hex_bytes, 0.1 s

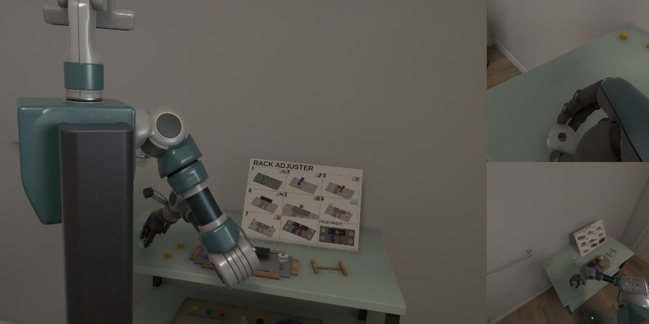R -275 570 1218, -42 90 -12, -31 -1 95, 29, tips 14 22 124, 24 66 125, 6 66 125, -9 40 60, -21 41 54. Base. Camera 1478, 2 23 97, 100 -7 0

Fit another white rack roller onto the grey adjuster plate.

70B7A17247777FB90FDAE800800800800800800800800800800800800800800800800800800
